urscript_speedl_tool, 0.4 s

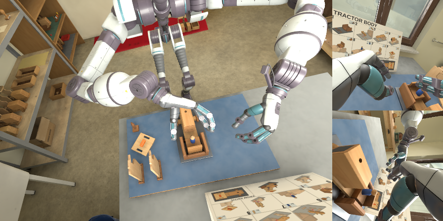R -4 601 269, 19 63 -76, 98 -12 15, 119, tips 21 -13 152, 30 124 155, 6 130 154. L 173 621 269, -76 64 -12, -16 0 99, 23, tips 21 -36 153, 30 -80 155, 6 -80 155. Base. Camera 771, -14 84 52, 99 17 0

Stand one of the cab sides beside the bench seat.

speedl(in_tool([-0.128, -0.076, -0.046, 0.03, 0.04, -0.08]), a=5) # right
rq_move(51) # right
set_thumb([0.000, 0.044, 0.002]) # right
set_index([-0.001, -0.034, 0.004]) # right
set_middle([0.000, -0.036, 0.000]) # right
speedl(in_tool([0.000, 0.000, 0.000, 0.00, 0.00, 0.00]), a=5) # left
rq_move(205) # left
set_thumb([0.000, 0.000, 0.000]) # left
set_index([0.000, 0.000, 0.000]) # left
set_middle([0.000, 0.000, 0.000]) # left
set_base([0.000, 0.000, 0.000])
